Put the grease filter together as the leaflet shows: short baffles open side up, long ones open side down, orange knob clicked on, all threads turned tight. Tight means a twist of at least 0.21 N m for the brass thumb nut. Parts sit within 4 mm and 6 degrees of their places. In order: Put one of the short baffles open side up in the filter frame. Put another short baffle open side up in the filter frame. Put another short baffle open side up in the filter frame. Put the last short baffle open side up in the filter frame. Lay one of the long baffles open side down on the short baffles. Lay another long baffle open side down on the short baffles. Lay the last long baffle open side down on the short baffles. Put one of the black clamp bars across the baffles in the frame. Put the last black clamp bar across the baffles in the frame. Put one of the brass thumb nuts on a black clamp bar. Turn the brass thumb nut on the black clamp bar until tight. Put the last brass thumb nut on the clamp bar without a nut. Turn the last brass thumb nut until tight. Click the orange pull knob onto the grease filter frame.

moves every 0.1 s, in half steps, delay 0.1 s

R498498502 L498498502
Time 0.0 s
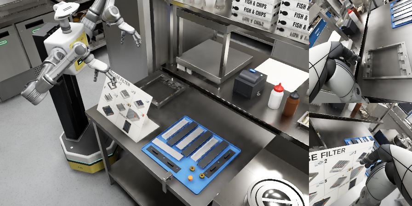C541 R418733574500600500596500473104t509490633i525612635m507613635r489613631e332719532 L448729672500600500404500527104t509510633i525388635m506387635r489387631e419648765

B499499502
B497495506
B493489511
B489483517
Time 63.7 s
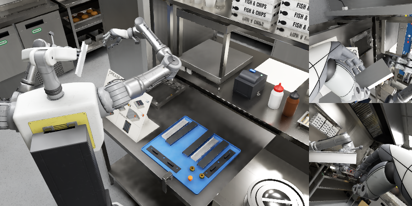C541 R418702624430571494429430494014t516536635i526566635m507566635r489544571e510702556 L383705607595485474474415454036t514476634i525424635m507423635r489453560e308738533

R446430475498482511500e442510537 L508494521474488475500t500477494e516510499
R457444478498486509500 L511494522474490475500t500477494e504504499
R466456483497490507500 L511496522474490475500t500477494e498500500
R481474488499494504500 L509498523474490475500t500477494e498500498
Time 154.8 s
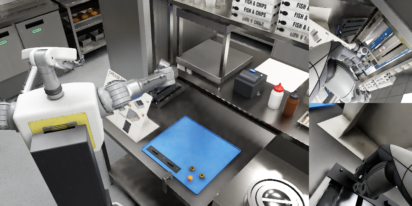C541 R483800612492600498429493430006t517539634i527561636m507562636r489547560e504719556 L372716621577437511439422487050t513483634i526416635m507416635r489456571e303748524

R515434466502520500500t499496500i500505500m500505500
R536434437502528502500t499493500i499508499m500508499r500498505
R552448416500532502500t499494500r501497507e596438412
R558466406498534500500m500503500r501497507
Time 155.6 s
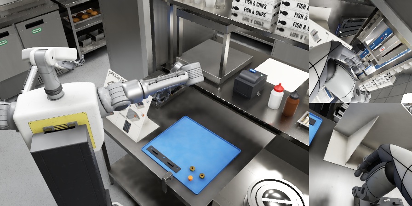C541 R502783583494600502407495465021t516532634i526569635m507569635r489544570e537694524 L372716621577437511439422487050t513483634i526416635m507416635r489456571e304747524

R563490403498532500500
R561490403500532500500
R562490405500532500500
R562490405500532500500
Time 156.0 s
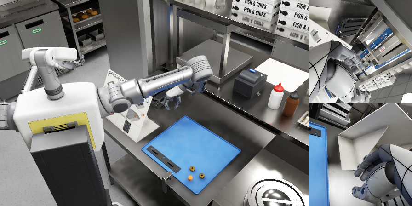C541 R516782563495600503401495489021t516532634i526569635m507569635r489543571e542676507 L372716621577437511439422487050t513483634i526416635m507416635r489456571e303747524

R559490404500534500500
R557490402500536498500
R553492403500536498500
R549494404500536500500
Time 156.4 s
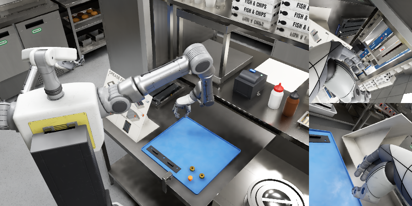C541 R529780542497600504401496515021t515532634i526569635m507569635r489543571e539658501 L372716621577437511439422487050t513483634i526416635m507416635r489456571e304747524

R544496407500538500500
R536496411500538498500e493478485
R527498415498538498500e496484482
R520500420498538498500
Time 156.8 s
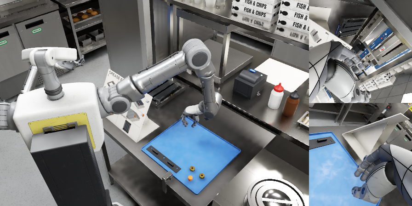C541 R539779523498600505410496542021t515532634i526569635m507569635r489543571e537650498 L372716621577437511439422487050t513483634i526416635m507416635r489456571e304747524

R513502426498538498500
R504504432498538498500
R499506437498538498500
R497506437498538498500
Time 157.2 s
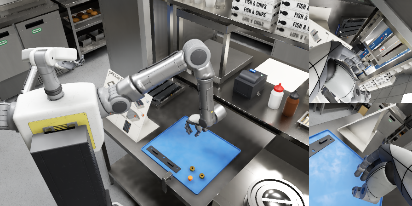C541 R541780507499600504426497567021t515532634i526569635m507569635r489543571e536649495 L372716621577437511439422487050t513483634i526416635m507416635r489456571e304747524

R497504437500538498500
R497504439500538498500
R497504439498538500500
R498504441498538500500
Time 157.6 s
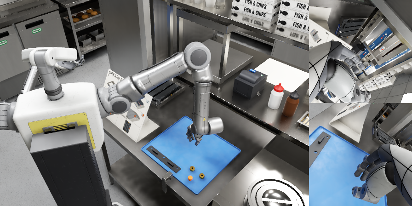C541 R541782494501600503449498586021t515532634i526569635m507569635r489543571e537650495 L372716621577437511439422487050t513483634i526416635m507416635r489456571e304747524

R496504444498538500500
R496502444500538500500
R498502443500538500500
R498502443498538500500
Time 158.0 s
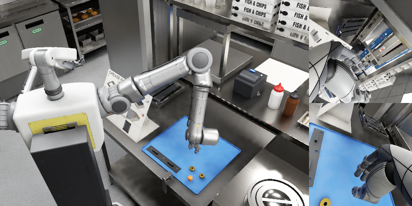C541 R541782482501600503476498597021t515532634i526569635m507569635r489543571e540655495 L372716621577437511439422487050t513483634i526416635m507416635r489456571e304747524

R496502444498538500500
R499502445500538498500
R499502445500538498500
R499502445498538500500
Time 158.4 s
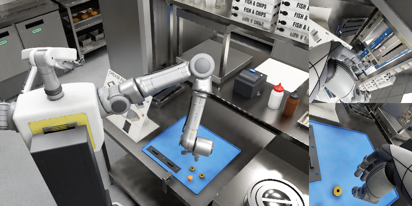C541 R541783470502600501505498600021t515532634i526569635m507569635r489543571e543663494 L372716621577437511439422487050t513483634i526416635m507416635r489456571e304747524

R497502446498538500500
R497502446500538500500
R499502447500538500500
R499502445500538500500
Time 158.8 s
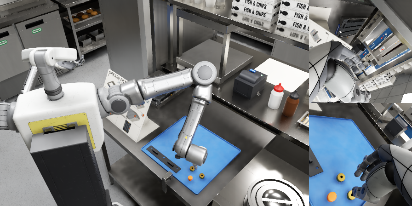C541 R540784459501600501533499594021t515532634i526569635m507569635r489543571e545673493 L372716621577437511439422487050t513483634i526416635m507416635r489456571e304747524

R498502443500536500500
R499502437500532500500
R499500447500524500500
R498500472
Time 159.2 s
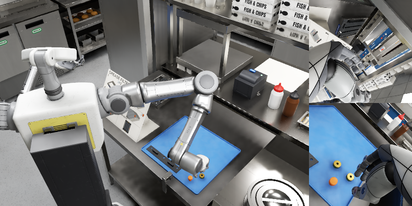C541 R541784446501600501556499583021t515532634i526569635m507569635r489543571e547683489 L372716621577437511439422487050t513483634i526416635m507416635r489456571e304747524

hold
hold
hold
hold
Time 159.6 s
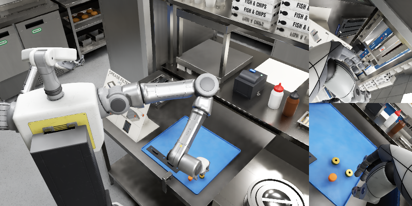C541 R541784445501600500558499581021t515532634i526569635m507569635r489543571e548686488 L372716621577437511439422487050t513483634i526416635m507416635r489456571e304747524

hold
R500500498
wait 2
R498500498
hold
B501501500
